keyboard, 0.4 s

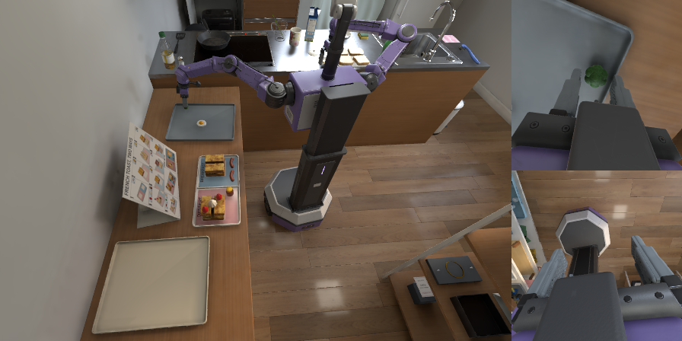R 457 766 1403, 0 100 0, 97 0 25, 94. L -435 997 1283, -14 99 -2, -18 0 98, 43. Base. Camera 1044, 2 80 60, 100 -2 0

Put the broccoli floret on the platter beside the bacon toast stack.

L> f9 x3
